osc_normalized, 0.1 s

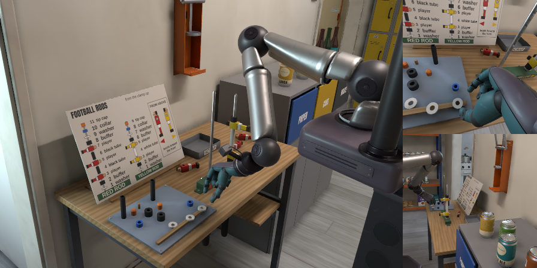R 332 287 61, 14 41 -90, 95 -31 0, 21, tips 15 22 124, 16 72 126, 6 43 74, -10 40 66, -21 39 60. Base. Camera -320 894 652, 69 -60 -41, -64 -77 4

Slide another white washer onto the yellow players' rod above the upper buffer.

[0.009, 0.022, -0.054, 0.000, 0.000, 0.000, 0.56, 0.000, 0.000, 0.000, 0.000, 0.000, 0.000, 0.000, 0.000, 0.000, 0.000, 0.000, 0.000, 0.000, 0.000, 0.000, 0.000, 0.000, 0.000]
